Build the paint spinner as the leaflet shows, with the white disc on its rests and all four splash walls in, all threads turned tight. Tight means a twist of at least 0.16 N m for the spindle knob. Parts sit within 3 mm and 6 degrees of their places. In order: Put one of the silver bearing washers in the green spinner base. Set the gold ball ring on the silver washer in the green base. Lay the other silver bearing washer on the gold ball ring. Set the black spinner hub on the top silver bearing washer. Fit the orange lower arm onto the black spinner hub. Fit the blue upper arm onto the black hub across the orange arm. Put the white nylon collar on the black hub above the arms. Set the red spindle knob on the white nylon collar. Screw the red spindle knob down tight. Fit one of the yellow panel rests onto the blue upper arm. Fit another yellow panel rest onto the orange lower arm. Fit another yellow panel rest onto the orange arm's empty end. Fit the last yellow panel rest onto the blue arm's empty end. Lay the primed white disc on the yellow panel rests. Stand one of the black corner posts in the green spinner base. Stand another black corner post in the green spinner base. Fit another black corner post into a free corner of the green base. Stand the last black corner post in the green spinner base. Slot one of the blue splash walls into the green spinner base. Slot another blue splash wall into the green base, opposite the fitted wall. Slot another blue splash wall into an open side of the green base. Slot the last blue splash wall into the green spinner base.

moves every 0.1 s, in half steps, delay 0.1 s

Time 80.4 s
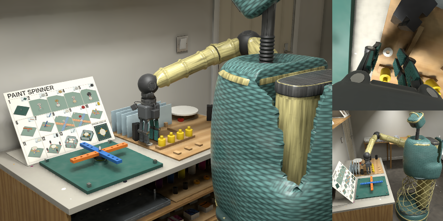C517 R482673718500600500571500570044e590581758

R500512500
R500512498
hold
R500502500
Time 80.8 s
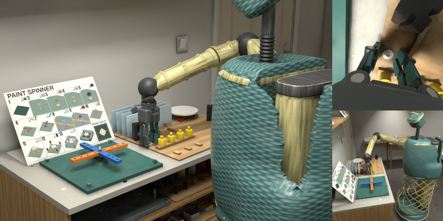C517 R482676718500600500571500570044e589582759

hold
R500500500500500500475
hold
hold
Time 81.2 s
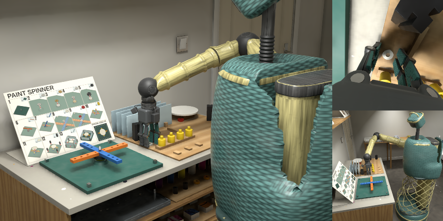C517 R482676718500600500571500570039e589583759

hold
hold
hold
R500500500500500500494
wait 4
R500490498
R500476498e504494500
R493460493e498488496
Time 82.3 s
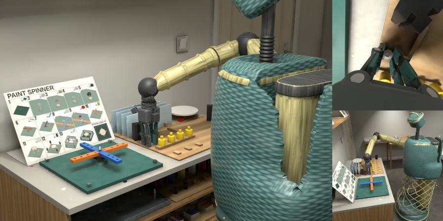C517 R482676718500600500571500570023e590582758

R484452484
R461448462
R438446441
R418448423
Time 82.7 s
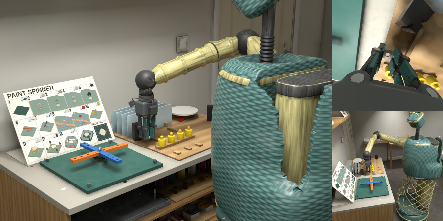C517 R478666714500600500571501570023e587578757

R411456414
R408464410
R406470411
R404472407
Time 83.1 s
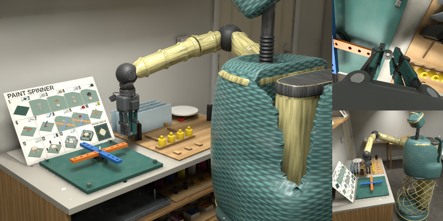C517 R459656697500600500571500570023e565572748

R404476409
R416484420
R431492434
R454504453
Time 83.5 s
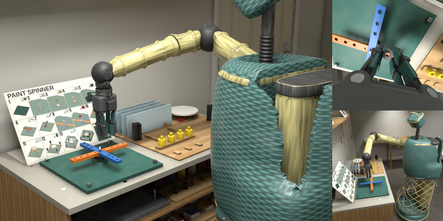C517 R439651678501600500571500570023e543570734

R473514473
R489512489
hold
hold
